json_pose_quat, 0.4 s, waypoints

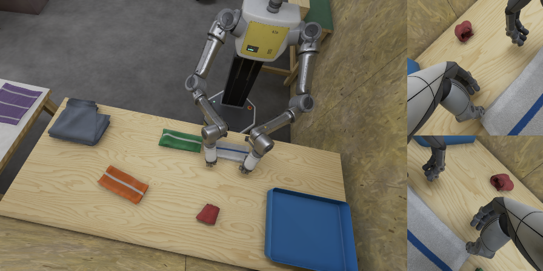R 756 -177 65, -25 0 -97, 94 23 -24, 35, tips 14 25 134, 25 77 135, 7 76 135, -11 76 131. L 762 19 65, -25 1 -97, -93 28 24, 35, tips 14 -25 134, 25 -76 135, 7 -76 135, -11 -77 131. Base. Camera 1136 -251 1150, -43 0 -90, -15 99 8
{"right": {"position": [0.756, -0.177, 0.065], "rotation": [0.099, -0.615, -0.779, 0.077], "gripper": 0.035, "thumb": [0.014, 0.025, 0.134], "index": [0.025, 0.077, 0.135], "middle": [0.007, 0.076, 0.135], "ring": [-0.011, 0.076, 0.131]}, "left": {"position": [0.762, 0.019, 0.065], "rotation": [0.098, 0.596, -0.793, -0.080], "gripper": 0.035, "thumb": [0.014, -0.025, 0.134], "index": [0.025, -0.076, 0.135], "middle": [0.007, -0.076, 0.135], "ring": [-0.011, -0.077, 0.131]}, "base": [0.000, 0.000, 0.000]}

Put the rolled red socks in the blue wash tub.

{"right": {"position": [0.725, -0.214, 0.183], "rotation": [0.001, -0.471, -0.882, 0.000], "index": [0.025, 0.076, 0.135], "middle": [0.007, 0.077, 0.135]}, "left": {"position": [0.732, 0.057, 0.183], "rotation": [0.000, 0.450, -0.893, 0.000], "thumb": [0.014, -0.025, 0.135], "index": [0.025, -0.077, 0.136]}}
